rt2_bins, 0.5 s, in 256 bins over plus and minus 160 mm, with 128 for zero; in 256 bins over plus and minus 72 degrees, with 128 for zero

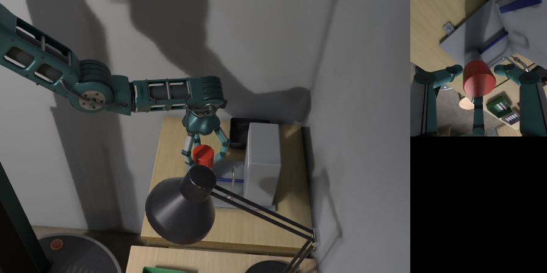R 482 263 904, 12 -17 -98, 58 -79 21, 66, tips 0 -42 152, 36 21 152, -36 21 152. Base. Camera 686 -498 1804, -18 67 -72, 96 28 3

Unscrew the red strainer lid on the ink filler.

0 128 128 128 128 128 127 156 128 132 128 124 126 128 131 126 128 128 128 128
